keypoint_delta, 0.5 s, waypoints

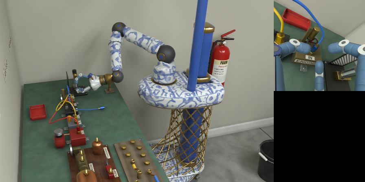R -336 810 1499, -96 28 -5, -7 -7 99, 38, tips 0 -27 132, 23 14 133, -24 14 133. Base. Camera 1750, 1 48 88, 100 -2 0

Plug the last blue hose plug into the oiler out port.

R527481504589606466549600445t500500500i500500500m500500500 B500500500
